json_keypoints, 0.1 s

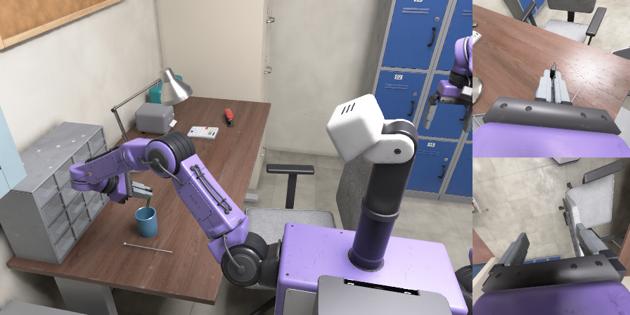R 518 -246 1183, 0 0 -100, 0 100 0, 94. L 351 617 933, 54 -55 -63, -83 -44 -34, 8. Camera -494 156 1670, 82 16 -55, 20 -98 0
{"right": {"points": [518.2, -246.1, 1302.8, 518.2, -302.9, 1182.7, 518.3, -188.9, 1182.9]}, "left": {"points": [285.4, 683.4, 1008.8, 338.9, 610.6, 928.6, 362.6, 623.0, 938.1]}}

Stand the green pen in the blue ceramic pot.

{"left": {"points": [287.0, 685.8, 996.1, 344.1, 614.9, 917.2, 360.7, 623.6, 924.0]}}
